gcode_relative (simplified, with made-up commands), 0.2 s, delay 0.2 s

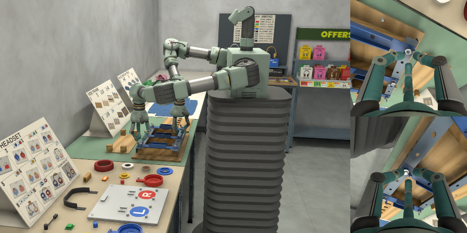R 351 -41 84, 0 0 -100, 100 1 0, 22, tips 0 -19 147, 16 9 147, -17 9 147. L 542 80 86, 0 0 -100, 67 74 0, 22, tips 0 19 147, 17 -9 147, -16 -10 147. Base. Camera 276 1729 702, 5 -96 -29, -100 -6 1

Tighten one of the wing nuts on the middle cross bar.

T1 G91 G1 X-3.8 Y-1.5 Z-0.2 A-0.2 B0.3 C25.0 S22.1
T2 G91 G1 X2.3 Y2.0 Z-0.5 A0.2 B0.0 C21.0 S22.0
